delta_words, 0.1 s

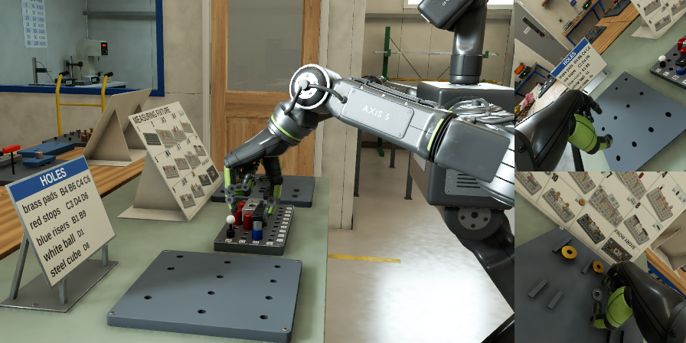R -5 394 1563, -1 100 0, -99 -1 11, 20, tips 16 22 107, 17 71 107, 6 43 74, -10 40 66, -21 39 59. L -5 243 797, 0 100 0, 95 0 -32, 28, tips 15 -17 124, 15 -77 125, 6 -43 75, -10 -40 66, -22 -39 60. Base. Camera 399, 0 22 97, 100 -2 0

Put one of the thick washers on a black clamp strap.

R down 6 away 1 open 1t500500500i499500500m500500500l500500500 L right 0t500500500i500499500m500500500r500500500l500500500 B500500500
